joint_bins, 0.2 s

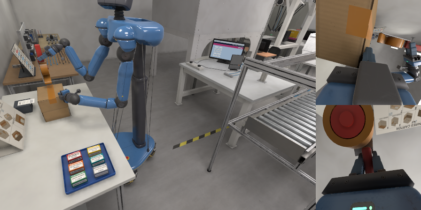R joints 19 24 137 19 -99 -5, 578 -315 433, 89 2 -46, -2 100 2, 26. L joints -20 1 102 67 -52 25, 504 -115 204, 37 -91 -16, 7 -15 99, 0. Torso joints 682. Base. Camera 475 1246 870, -46 -71 -53, -86 51 6

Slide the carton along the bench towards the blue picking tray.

175 137 97 179 137 130 0 122 132 139 100 124 173 109 128 128 128 128
